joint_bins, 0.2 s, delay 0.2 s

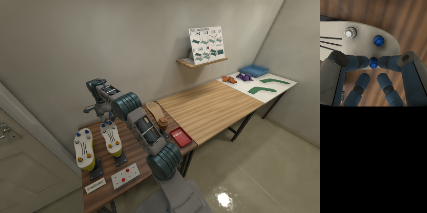R joints -9 -16 43 57 0 80 51, 669 240 216, 0 0 -100, 91 -42 0, 28, tips 0 -24 157, 23 0 158, 0 23 158, -22 0 157. Torso joints 582. Base. Camera 19 130 794, 71 -30 -64, -39 -92 0

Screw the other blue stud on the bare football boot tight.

131 109 101 163 166 112 82 133 128 117 128 139 128 128 128 139 128 117 128 128 128 128 128 128
